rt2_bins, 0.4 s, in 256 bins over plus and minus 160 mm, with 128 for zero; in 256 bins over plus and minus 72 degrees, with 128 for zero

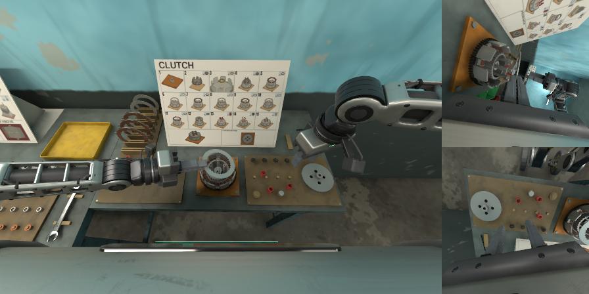R 322 -230 133, 0 0 -100, -33 94 0, 42. L 319 54 107, 28 -91 -31, 10 -30 95, 1. Base. Head 0 57. Camera 110 0 528, 54 0 -84, 0 -100 0

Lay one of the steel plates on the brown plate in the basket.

0 128 128 128 128 128 128 157 128 128 106 128 128 128 254 128 128 128 128 128
